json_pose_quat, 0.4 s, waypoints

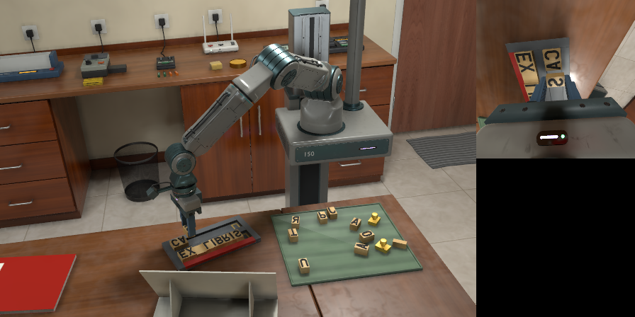R 444 -477 62, 0 0 -100, -93 -38 0, 35. Base. Camera 1617 -417 928, -87 7 -49, 11 99 -5
{"arm": {"position": [0.444, -0.477, 0.062], "rotation": [0.002, -0.830, 0.557, -0.001], "gripper": 0.035}, "base": [0.000, 0.000, 0.000]}

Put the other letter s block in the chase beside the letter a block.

{"arm": {"position": [0.444, -0.475, 0.060], "rotation": [0.001, -0.831, 0.556, -0.002], "gripper": 0.025}, "base": [-0.001, 0.000, 0.000]}
